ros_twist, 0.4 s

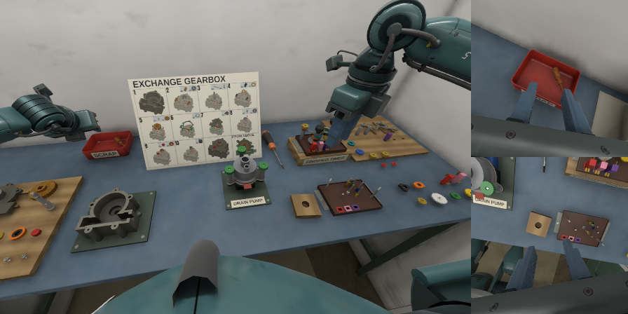R 398 -289 1097, 0 0 -100, 42 -91 -1, 38. L 649 378 1007, 70 17 -69, 25 -97 1, 36. Base. Head -9 45. Camera 110 -12 1357, 70 -11 -70, -15 -99 0

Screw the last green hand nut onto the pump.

right_twist: {linear: {x: 0.000, y: 0.000, z: 0.000}, angular: {x: 0.00, y: 0.00, z: 0.00}}
right_gripper: {position: 0.038}
left_twist: {linear: {x: -0.078, y: -0.021, z: 0.111}, angular: {x: -0.01, y: -0.01, z: 0.00}}
left_gripper: {position: 0.036}
cmd_vel: {linear: {x: 0.000, y: 0.000}, angular: {z: 0.000}}
head: {pan: 0.00, tilt: 0.00}
